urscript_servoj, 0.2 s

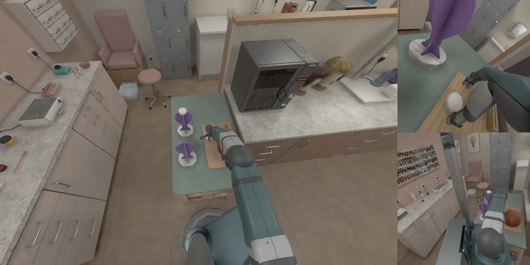R joints -71 80 58 5 2, 282 684 91, -2 0 -100, 35 94 -1, 78, tips 15 0 124, 21 93 125, 4 93 125. Torso joints 852. Base. Head 63 57. Camera -28 236 970, 25 48 -84, 89 -46 0
servoj([-1.2345, 1.3954, 1.0124, 0.0931, 0.0276])
rq_move(47)
set_thumb([0.015, 0.000, 0.124])
set_index([0.021, 0.093, 0.125])
set_middle([0.004, 0.093, 0.125])
set_torso([0.852])
set_base([0.000, 0.000, 0.0000])
set_head([1.0982, 1.0010])

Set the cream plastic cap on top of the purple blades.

servoj([-1.2195, 1.5042, 0.8513, 0.1316, 0.0047])
set_middle([0.004, 0.094, 0.125])
set_base([0.000, 0.000, -0.0004])
